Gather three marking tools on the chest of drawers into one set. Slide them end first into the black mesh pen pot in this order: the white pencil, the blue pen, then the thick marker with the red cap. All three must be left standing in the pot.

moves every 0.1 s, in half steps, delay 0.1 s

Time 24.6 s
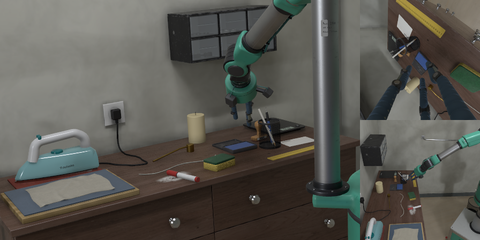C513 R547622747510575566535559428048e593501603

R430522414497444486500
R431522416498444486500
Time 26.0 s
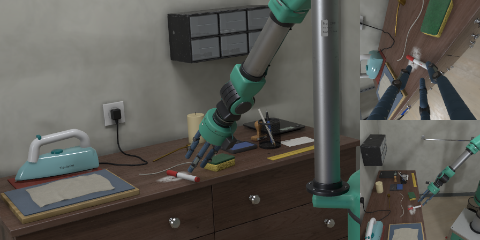C513 R502644695455577546588532534048e589496591

hold
hold
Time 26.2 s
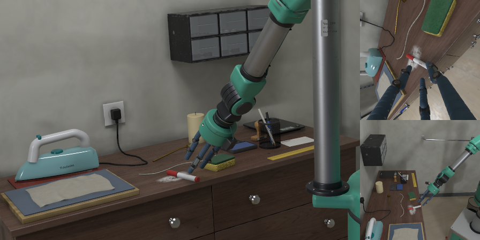C513 R501645695454576545588532536048e589496592

hold
hold
R500512504
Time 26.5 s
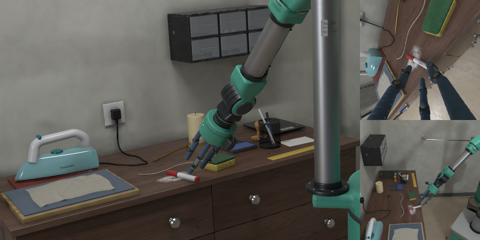C513 R501645695454576545588532536048e589496592

R499526507
R497536510500502500500
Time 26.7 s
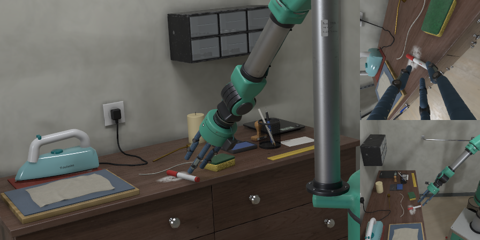C513 R501645696453576545588532536048e589497592

R497534510
R497528508
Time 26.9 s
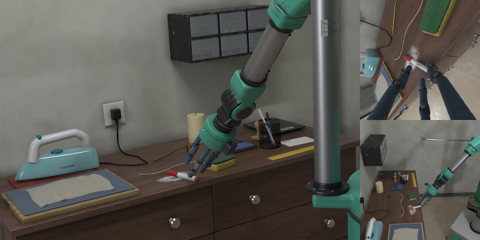C513 R501650697454577545588532535048e588500593

R498524505
R498516501
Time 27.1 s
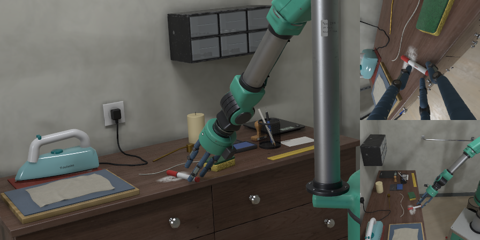C513 R501653698454577545588532535048e588504594

R498510501
R496510502
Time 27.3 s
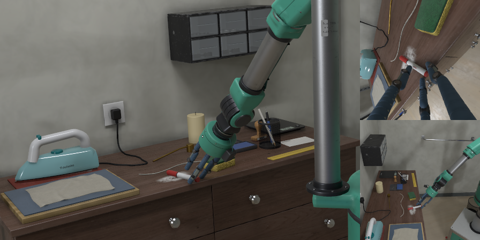C513 R501654698454576545588532535048e588505594

R496510502498500501490
R496510502500500500490
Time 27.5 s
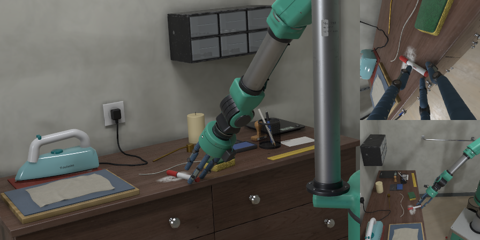C513 R501654698454576545588532535047e588505594

R496510502500500500490
hold
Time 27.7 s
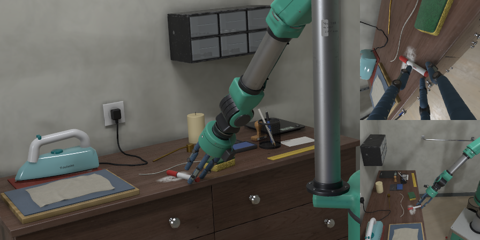C513 R501654698455577545588531535048e587505594

R497510503499500503490
R499508507501500502490
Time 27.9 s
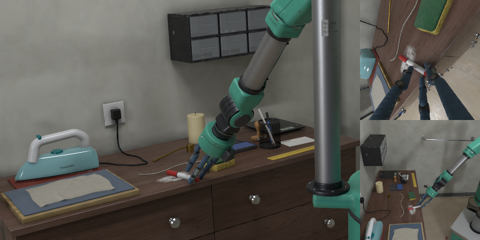C513 R500654697454577545588532535038e587504595

R498508505503500501462
hold
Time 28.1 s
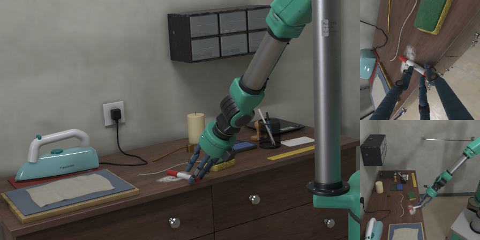C513 R500654697454577544588532535038e587504595

hold
hold
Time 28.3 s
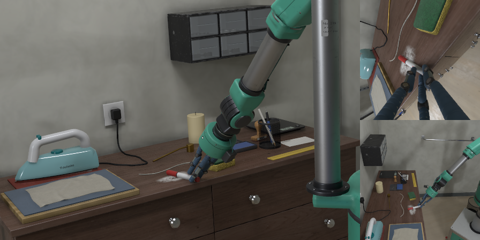C513 R500655698454577545588532535020e587506595

hold
hold
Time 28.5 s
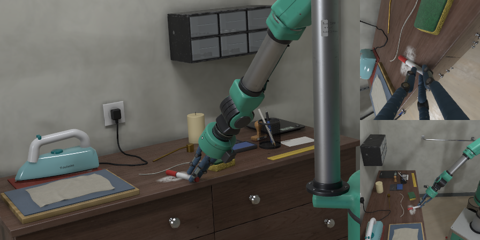C513 R500655698454576545588532535020e588506594

R501490502
R503474503498502501500
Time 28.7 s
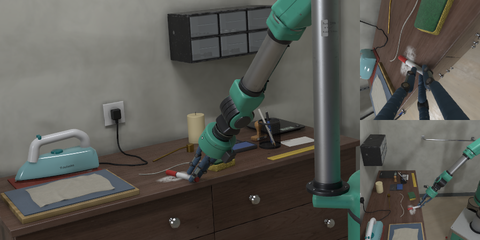C513 R500655698454576545588532536020e588506594

R510450513494510507500
R517438521486518512500
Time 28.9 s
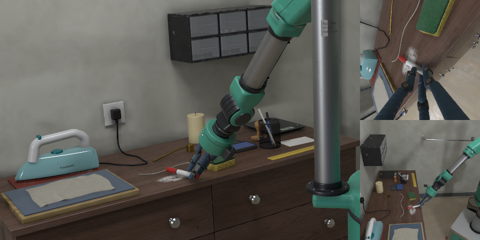C513 R501651698454576545588533534020e588504594

R525436531478528520500
R533440538474536526500
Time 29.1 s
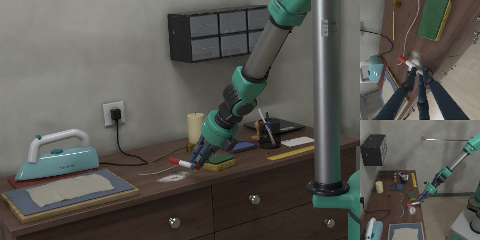C513 R503644701453576545588540525020e588497596

R538444545472540527500
R542446550472540527500
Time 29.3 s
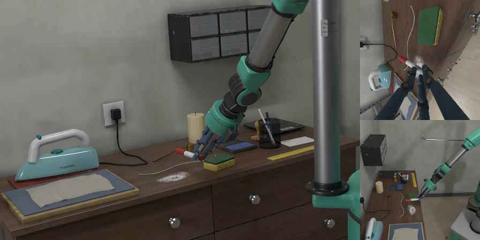C513 R507638706451576544586551507020e589490600

R541452552470540527500
R543454552470540527500
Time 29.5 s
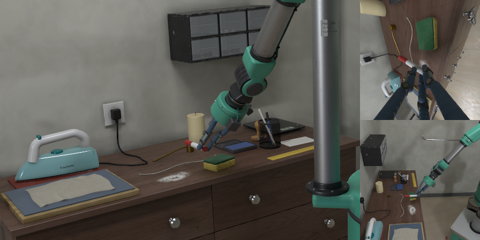C513 R511633711450575543580559489020e590483604

R543458554469538525500
R546462555469538525500
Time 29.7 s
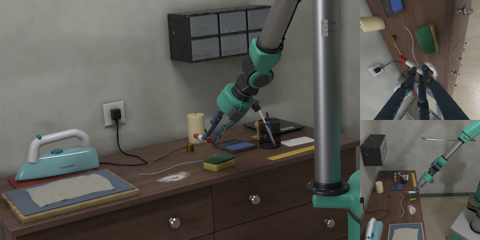C513 R516628717449575542571564471020e591477610

R549462558469538525500
R548462558469538525500
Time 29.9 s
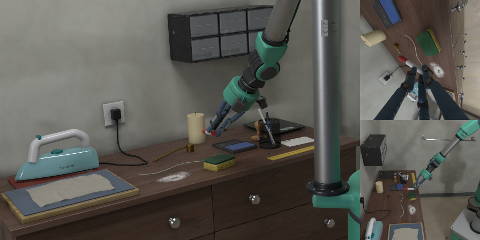C513 R521624722448575541559566454020e593472615

R548464558469540525500
R547468556469540525500
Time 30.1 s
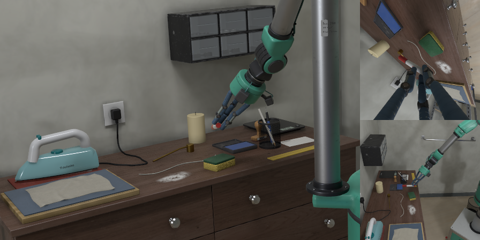C513 R526620729446574540545565439020e595469620

R547468556469538525500
R548470560467538524500
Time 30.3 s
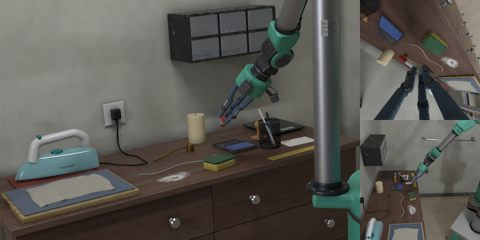C513 R530618733445574539533562429020e598468623

R548472560467538524500
R548472560467538524500
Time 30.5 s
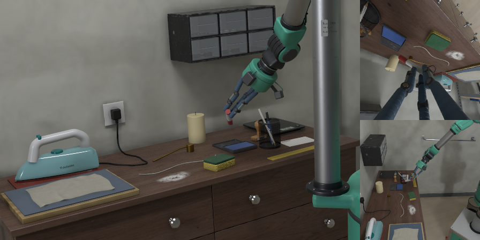C513 R535614739444574538517555418020e601467627

R550472559467540524500
R550474559467540524500
